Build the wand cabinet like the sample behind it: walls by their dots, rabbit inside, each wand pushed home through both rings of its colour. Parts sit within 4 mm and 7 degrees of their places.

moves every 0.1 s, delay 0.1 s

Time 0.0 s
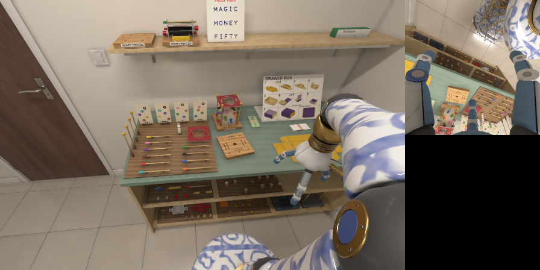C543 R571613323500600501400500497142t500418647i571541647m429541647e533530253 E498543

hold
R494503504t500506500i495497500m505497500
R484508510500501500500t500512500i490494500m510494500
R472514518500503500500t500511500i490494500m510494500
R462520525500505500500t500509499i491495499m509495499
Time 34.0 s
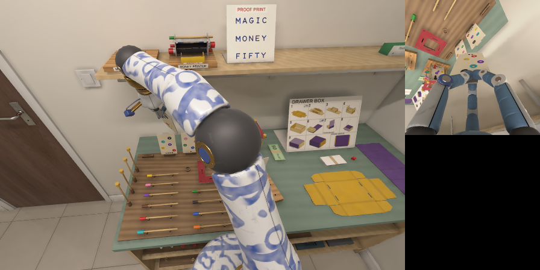C543 R462592381506590543479459589000t500494646i506503646m490506645e511540290 E498543

R547498492498527508500
R547500493498528509500
R547502495498528509500
R545502495498529508500
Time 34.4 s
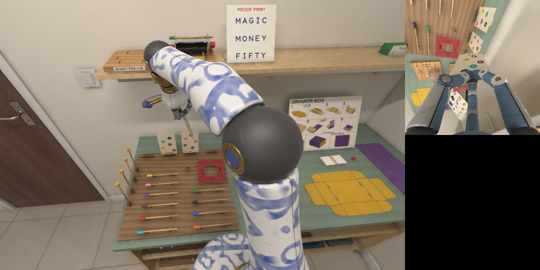C543 R483592378510592537521461590000t500494646i506503646m490506645e519536283 E498543

R545501496498530508500
R545500496499530508500
R545500496499530508500
R544499496499531508500
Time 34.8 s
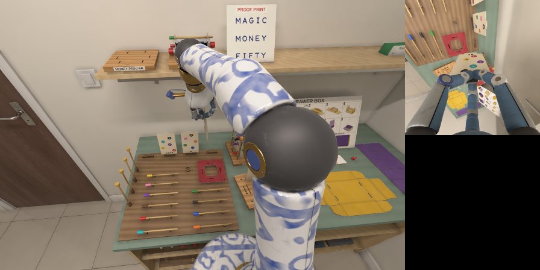C543 R502593376512594530562469572000t500494646i506503646m490506645e524534280 E498543

R544499496499532508500
R544498495500531507500
R545498494500531507500
R544499494500531506500
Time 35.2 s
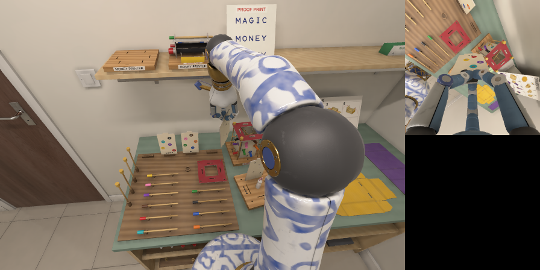C543 R521592374513596524591479535000t500494646i506503646m490506645e528533279 E498543

R545500493500531506500
R546502491500530506500
R547503490500529505500
R547505489500529505500
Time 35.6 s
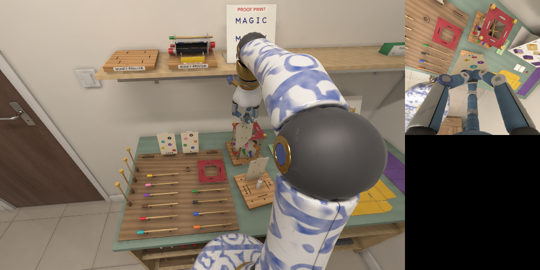C543 R541593370513598517599489491000t500494646i506503646m490506645e532533278 E498543

R546507488500528505500
R546509488500528505500
R546511488499528504500
R545514487499529504500
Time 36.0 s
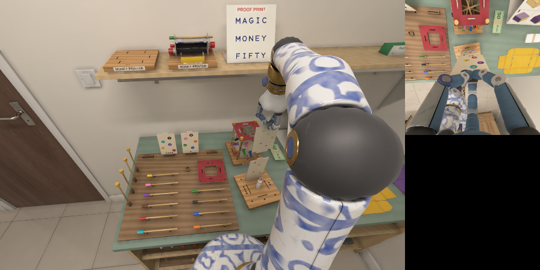C543 R561596365511599512587496451000t500494646i506503646m490506645e535533279 E498543

R542516487500529504500
R538520487500530504500
R534525489500532504500
R523531492500534504500
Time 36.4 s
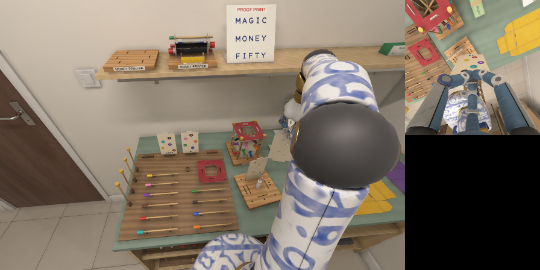C543 R579604359508599507557501418000t500494646i506503646m490506645e537534284 E498543

R512536495499534504500
R500541498499533504500
R491544501500532504500
R486544503500529503500
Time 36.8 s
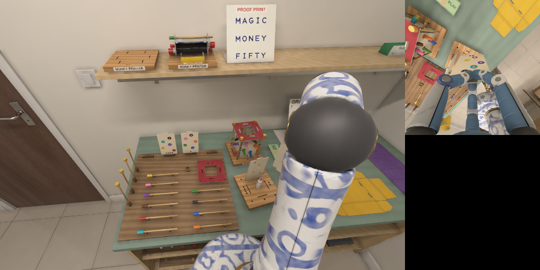C543 R582621358503600503510502401000t500494646i506503646m490506645e537537291 E498543

R486543503499525503500
R490536503499517502500
R496526501500510501500
R499514500501505500500
